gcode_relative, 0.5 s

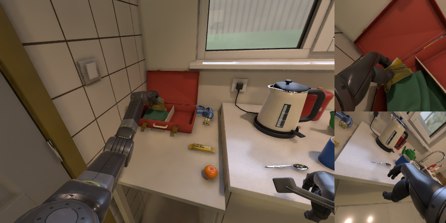R 455 -57 983, 24 1 -97, 97 5 24, 49, tips 15 15 124, 24 79 125, 6 79 125, -10 40 66, -21 39 60. L 650 688 951, 44 22 -87, -78 -38 -49, 0, tips 16 -42 123, 24 -57 125, 6 -57 125, -10 -43 56, -22 -42 51. Base. Head 42 26. Camera 105 64 1356, 62 60 -50, 67 -74 -6

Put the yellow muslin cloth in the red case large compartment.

T1 G91 G1 X0.0 Y0.0 Z0.0 A0.0 B0.0 C0.0 S49.5
T2 G91 G1 X-9.3 Y-3.9 Z-7.1 A0.0 B0.8 C0.0 S0.0
